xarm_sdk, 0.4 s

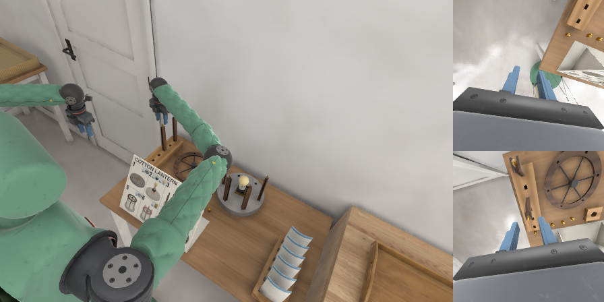R 817 275 1033, 0 0 -100, -3 -100 0, 40. L 504 457 1081, 0 0 -100, 7 -100 0, 36. Base. Camera 2 -463 1981, 63 26 -73, 49 -86 11
right.set_servo_cartesian([817.1, 274.8, 1033.5, 179.8, -0.2, -1.5])
right.set_gripper_position(309)
left.set_servo_cartesian([503.7, 456.8, 1081.0, 180.0, 0.1, 3.9])
left.set_gripper_position(278)
base.move(0.0, 0.0, 0.0)

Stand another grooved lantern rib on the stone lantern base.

right.set_servo_cartesian([817.0, 274.4, 1026.5, 179.8, -0.2, -1.5])
left.set_servo_cartesian([503.4, 456.1, 1081.2, 179.9, 0.1, 3.9])
